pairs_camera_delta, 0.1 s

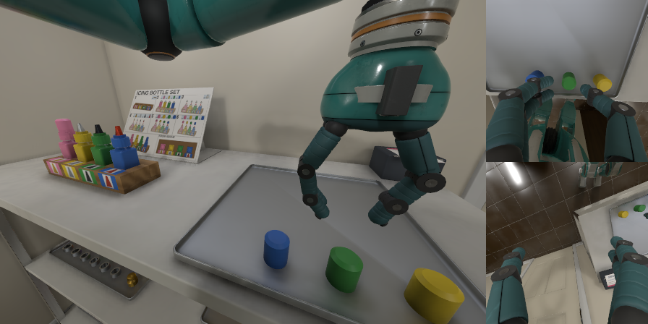R 429 -128 -117, 1 94 34, -78 -21 59, 126, tips 0 -75 146, 12 74 147, -12 74 147. L 121 49 185, 0 94 34, 94 12 -33, 40, tips 0 29 146, 12 -28 147, -12 -28 147. Base. Head 39 20. Camera 208, 0 -94 -34

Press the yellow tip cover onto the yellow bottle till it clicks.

R: position x=+0 y=+0 z=+0 rotation rx=+0.0 ry=+0.0 rz=+0.0 index index_x=+0 index_y=+0 index_z=+0 middle middle_x=+0 middle_y=+0 middle_z=+0 | L: position x=+43 y=+18 z=-22 rotation rx=+0.0 ry=+0.1 rz=-0.3 grip=+1 thumb thumb_x=+0 thumb_y=+0 thumb_z=+0 index index_x=+0 index_y=+0 index_z=+0 middle middle_x=+0 middle_y=+0 middle_z=+0 | base forward=+0 left=+0 turn_left=+0.0
